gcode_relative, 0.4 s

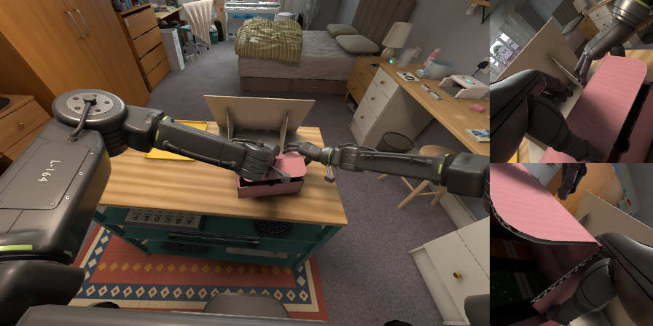R 577 -155 907, 29 40 -87, 50 71 49, 68, tips 12 1 104, 18 82 104, 4 82 105, -10 82 102, -23 81 89. L 498 -64 971, 24 -10 -97, -90 36 -26, 74, tips 13 4 105, 18 -82 105, 4 -83 106, -10 -82 102, -23 -83 88. Base. Camera 114 4 1403, 66 3 -75, 5 -100 0

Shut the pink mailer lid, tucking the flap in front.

T1 G91 G1 X0.0 Y0.0 Z0.0 A0.0 B0.0 C0.0 S80.5
T1 M100 (index) -0.1 0.2 1.2
T2 G91 G1 X20.0 Y2.8 Z-29.8 A0.0 B0.0 C0.0 S73.0
